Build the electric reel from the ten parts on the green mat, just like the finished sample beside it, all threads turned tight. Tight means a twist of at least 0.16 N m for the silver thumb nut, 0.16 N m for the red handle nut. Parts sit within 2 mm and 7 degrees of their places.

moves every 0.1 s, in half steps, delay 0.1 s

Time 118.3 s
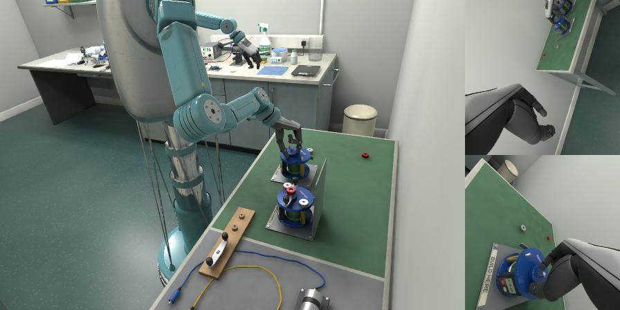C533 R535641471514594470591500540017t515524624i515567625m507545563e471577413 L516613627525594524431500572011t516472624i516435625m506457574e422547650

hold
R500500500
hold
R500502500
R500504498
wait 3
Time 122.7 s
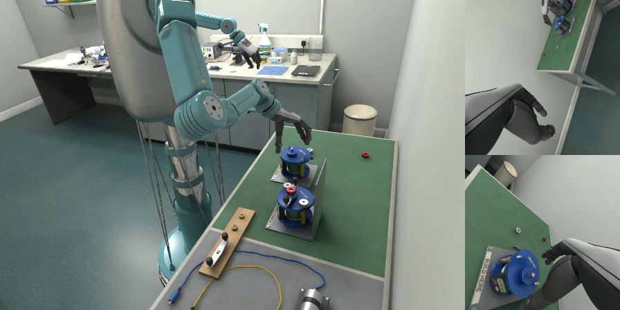C533 R535634470514594470591500540095t515490624i522603625m505596625e473575411 L516613627525594524431500572011t516472624i516435625m506457574e422547650

Rt500499500
hold
hold
R500486500500498500500t500505502i500501500m500499500
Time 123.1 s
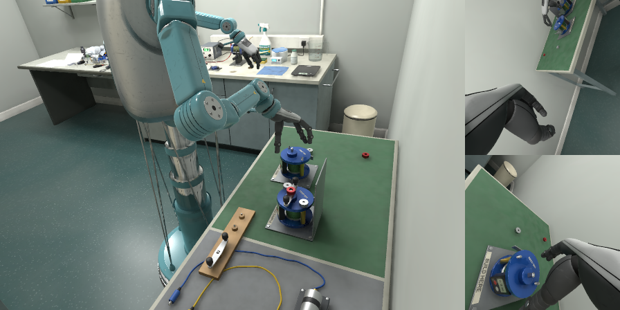C533 R535634470514594470591500540096t515488623i524602626m506606625e473575411 L516613627525594524431500572011t516472624i516435625m506457574e422547650

R502474502502492502500t500511501i500496500m500493500
R509466511506482503500i500490500m500488500
R516466520508474503500t500505500i500490500m500488500
R525480529507468505500t500504500i500498499m500495500
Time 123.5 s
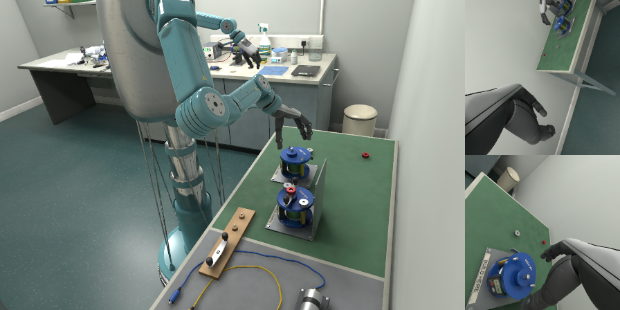C533 R536630472515595473589500546085t515497624i523596626m506599625e475571409 L516613627525594524431500572011t516472624i516435625m506457574e422547650

R532496538507466507500t500502500m501500500
R535506542509464507500t500507501i500499500m500498500
R535512542509464507500t500502500
R534516540507464509500t500505500i500497500
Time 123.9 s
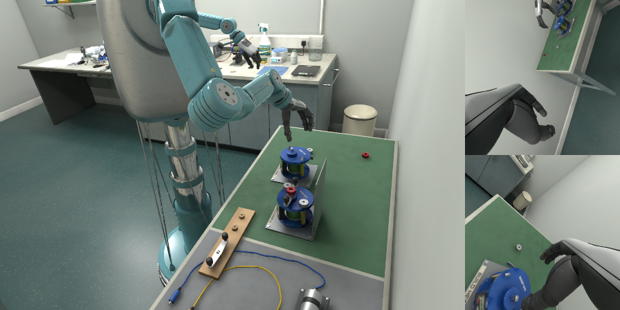C533 R542628480516597482574500567077t515501625i523593625m507594625e483568409 L516613627525594524431500572011t516472624i516435625m506457574e422547650

R534518540507464509500t500510500i500494500m500495500
R534520538507466509500t500498500i501500500m500499500
R534522538507466509500i500502500
R532524540507464509500i500503500m500502500
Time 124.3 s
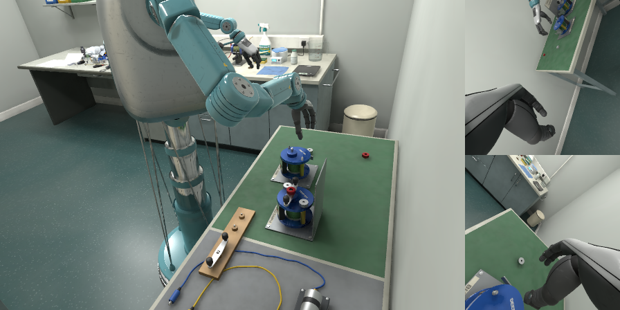C533 R550632488513599490555501584066t515508625i524588625m506590625e492567413 L516613627525594524431500572011t516472624i516435625m506457574e422547650

R532524538505464509500
R532528538503464508500
R532530536503464510500
R528534533503466510500
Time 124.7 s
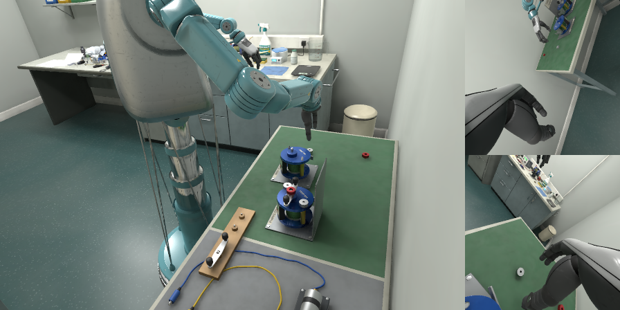C533 R556637497508600497531500595074t515502625i524591625m506591625e503568423 L516613627525594524431500572011t516472624i516435625m506457574e422547650

R525536531503466508500
R516534522501472508500
R509526511501480506500
R504516502500488502500
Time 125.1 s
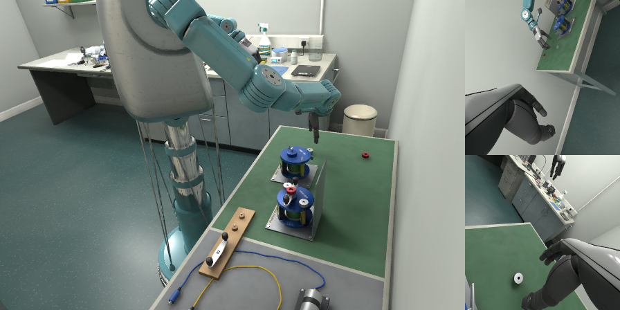C533 R561644503501600500508500600074t515502625i524591625m506591625e510571438 L516613627525594524431500572011t516472624i516435625m506457574e422547650

R502508500500494500500
R500504500
hold
hold
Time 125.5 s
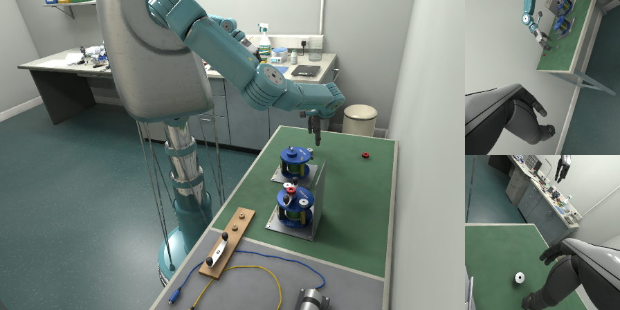C533 R562647504500600500502500600074t515502625i524591625m506591625e511572441 L516613627525594524431500572011t516472624i516435625m506457574e422547650

R494512499t500501500i500498500m500497500
R490526499t500507500i500492500m500492500
R484542500t500511500i500488500m500488500
R484550502t500510500i500489500m500488500
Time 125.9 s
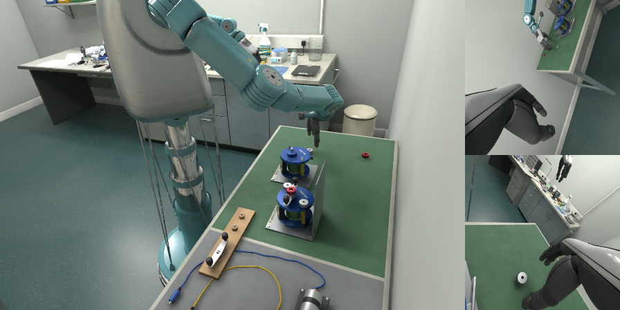C533 R561649504500600500502500600069t515504625i524588626m506588625e510573442 L516613627525594524431500572011t516472624i516435625m506457574e422547650

R486548502t500510500i500488500m500488500
R492540501t500509500i500488500m500488500
R496528500t500509500i500488500m500488500
R498520500t500510500i500487500m500488500
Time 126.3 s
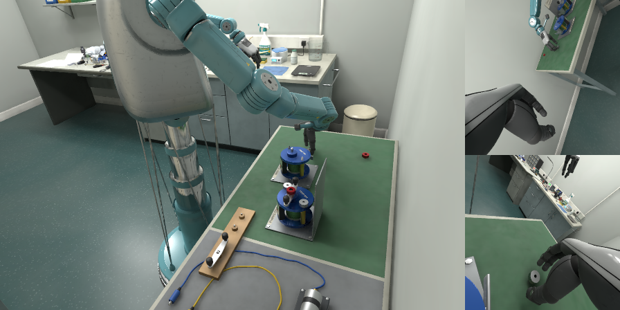C533 R558659504500600500502500600041t515517625i524573626m506572626e508577447 L516613627525594524431500572011t516472624i516435625m506457574e422547650

R500510500t500511500i500489500
R500504500t500512500i500494500m500494500
Rt500502499i500497499m500498499
R500502500t500505498i499496498m500496498
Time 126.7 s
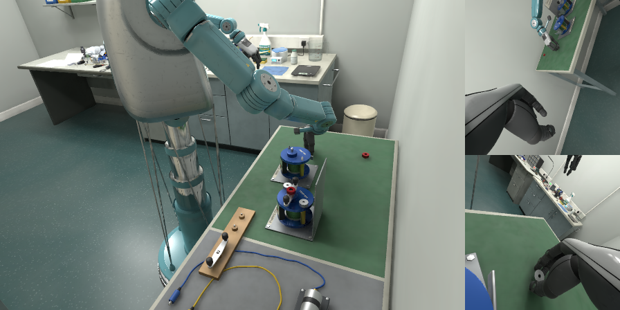C533 R558662504500600500502500600018t515527625i524560626m506561626e508578449 L516613627525594524431500572011t516472624i516435625m506457574e422547650

Rt501509496i499494497m500494497
Rt501512496i499494498
Rt501513497m499494498
Ri499494499
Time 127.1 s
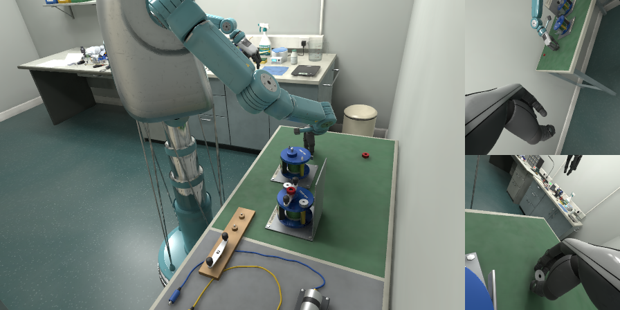C533 R558662504500600500502500600016t515528624i524559625m507560625e508578449 L516613627525594524431500572011t516472624i516435625m506457574e422547650

hold
Rm500494498
R500498500
R500488500500496500500
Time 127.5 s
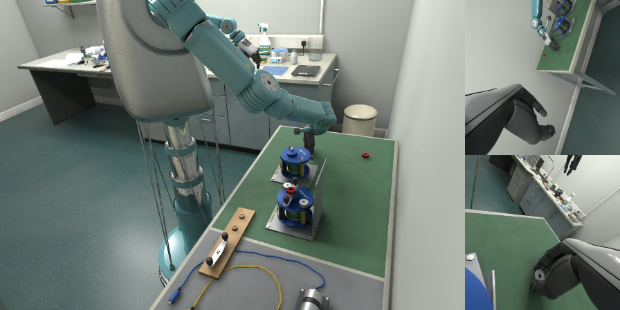C533 R558662504500600500502500600016t515528624i524559626m506559625e508578449 L516613627525594524431500572011t516472624i516435625m506457574e422547650

R500478500500492500500
R500474498500482500500
R498474498500472500500
R496474498500466502500
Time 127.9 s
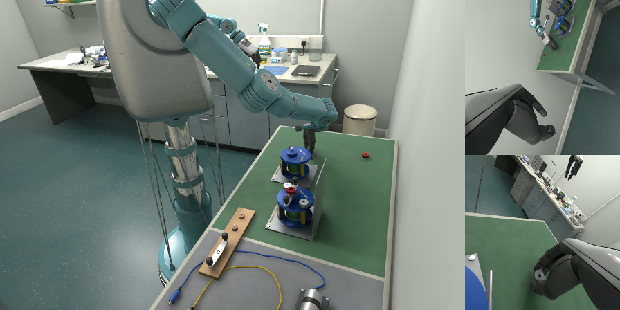C533 R558658504500600500495500600016t515528624i524559626m506560625e509576447 L516613627525594524431500572011t516472624i516435625m506457574e422547650

R494474495500462502500
R493474493500462500500
R491476493500462500500
R489478489500462500500e519480508
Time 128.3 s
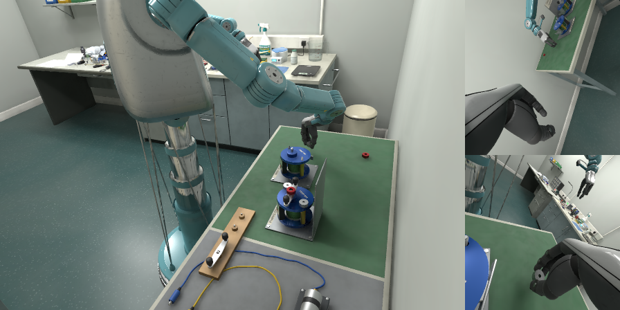C533 R557653503500600500469500595016t515528624i524559626m506560625e512573450 L516613627525594524431500572011t516472624i516435625m506457574e422547650

R491476489500462500500e519480508
R489478489498462500500e515484508
R485480488498462502500e513488508
R485480488500462502500
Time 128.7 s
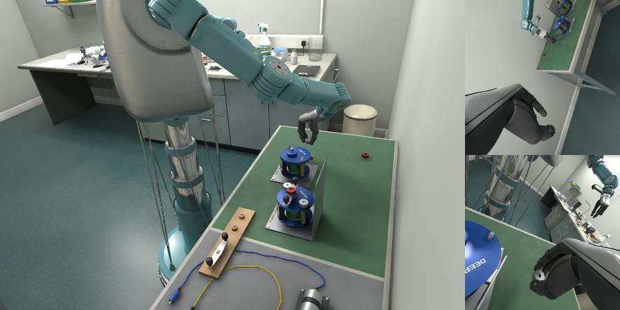C533 R554648500500600500444500583016t515528624i524559626m506560625e516570451 L516613627525594524431500572011t516472624i516435625m506457574e422547650

R485480486500462500500
R485480486500462500500
R486482484500462500500
R485484486500462502500
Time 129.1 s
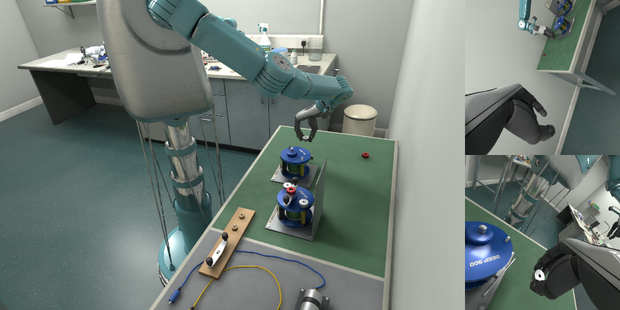C533 R551644498500600500423500564016t515528624i524559626m506560625e518568451 L516613627525594524431500572011t516472624i516435625m506457574e422547650

R484484484500462502500
R482486484500462500500
R484484484500462500500
R484486484500462500500
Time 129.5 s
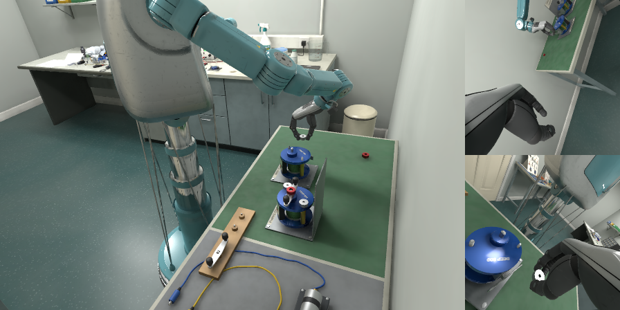C533 R548640494500600500408500539016t515528624i524559626m506560625e519566451 L516613627525594524431500572011t516472624i516435625m506457574e422547650

R484486484500462500500
R482486484500462500500
R482486484498462500500
R482486484498462500500
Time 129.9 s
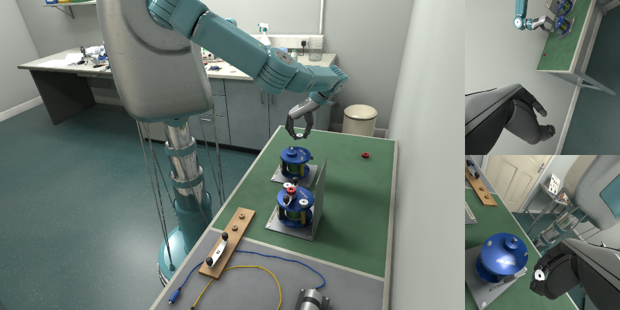C533 R544637491500600501401500512016t515528624i524559626m506560625e519565449 L516613627525594524431500572011t516472624i516435625m506457574e422547650

R482488484500462502500
R484488484500462502500
R484488482500462500500e506488487
R482488482500462500500
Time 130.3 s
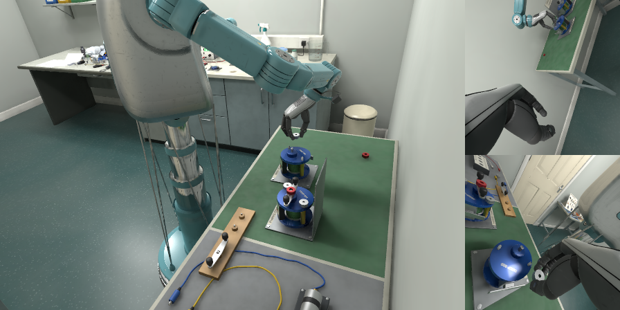C533 R540634487500600500401500484016t515528624i524559626m506560625e520564447 L516613627525594524431500572011t516472624i516435625m506457574e422547650

R482488484500462500500
R482490484500462502500e506482487
R482494482500462502500e507478489
R486504484500464500500e505488493
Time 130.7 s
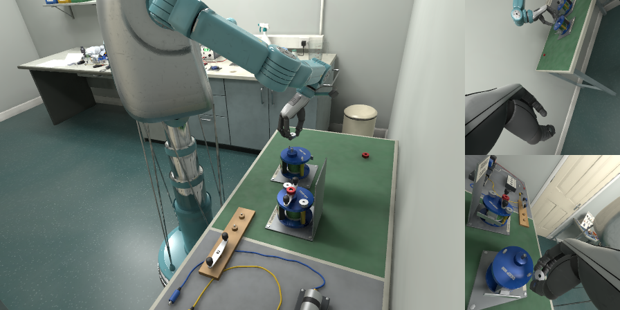C533 R536632484500600500410500456016t515528624i524559626m506560625e521561444 L516613627525594524431500572011t516472624i516435625m506457574e422547650

R487512490500468500500e504492500
R493516495500476502500e505494507
R498514498500486500500e505496509
R500512500e503500506
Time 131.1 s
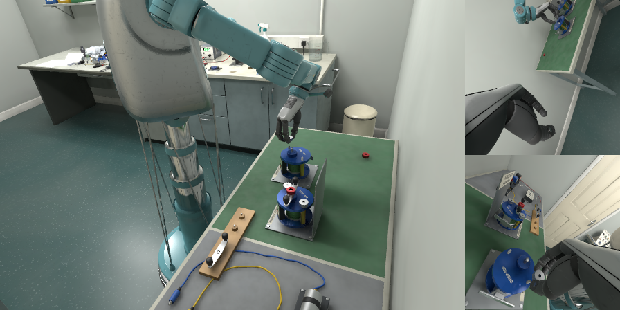C533 R534634481499600500422500437016t515528624i524559626m506560625e522558443 L516613627525594524431500572011t516472624i516435625m506457574e422547650

R500508500
hold
R500502500
hold
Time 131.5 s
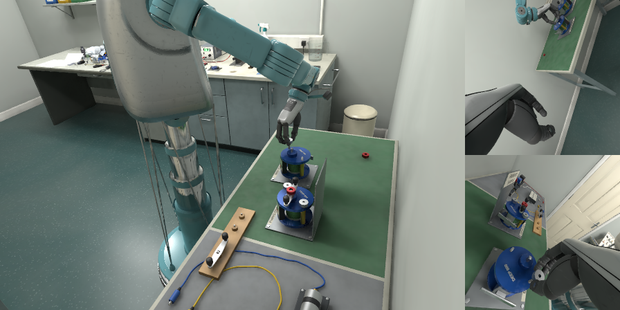C533 R534636481500600500424500435016t515528624i524559626m506560625e522558444 L516613627525594524431500572011t516472624i516435625m506457574e422547650

Rt501511497i498493497
hold
hold
R500502500
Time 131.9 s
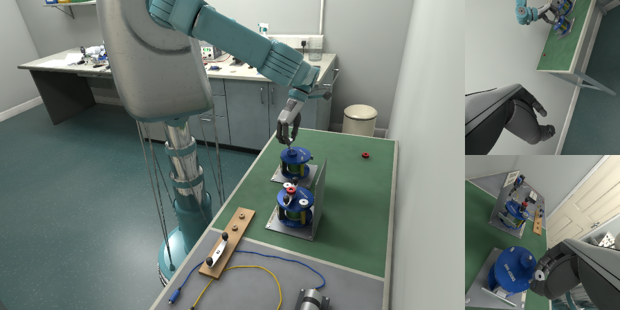C533 R534636481500600500424500435016t515528624i523558625m506559625e522558444 L516613627525594524431500572011t516472624i516435625m506457574e422547650

R500506500498500502500
R500510502496500502500
R500508502
R500506500498500502500
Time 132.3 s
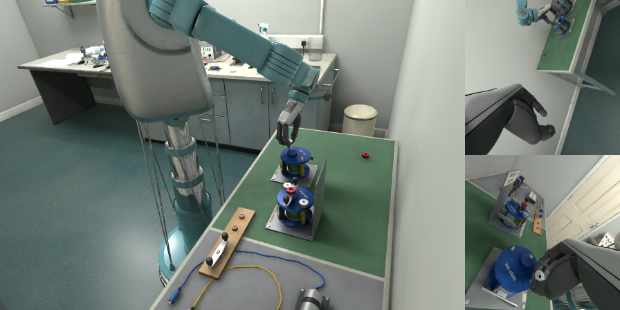C533 R534637481499600498424498435016t515528624i523558625m506559625e522559446 L516613627525594524431500572011t516472624i516435625m506457574e422547650

R500506500
R500506500
R500506500
R500506500
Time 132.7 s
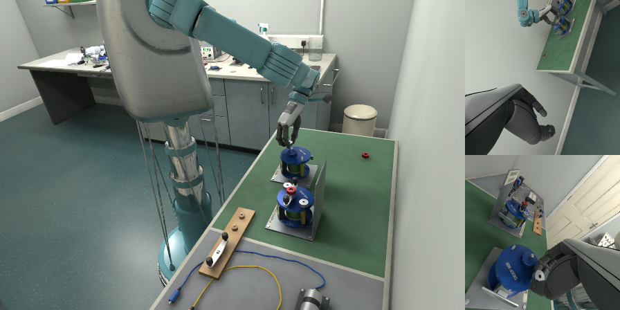C533 R534638481498600498424497435016t515528624i523558625m506559625e522560447 L516613627525594524431500572011t516472624i516435625m506457574e422547650

R500506500
R500506500
R500506500
R500504500
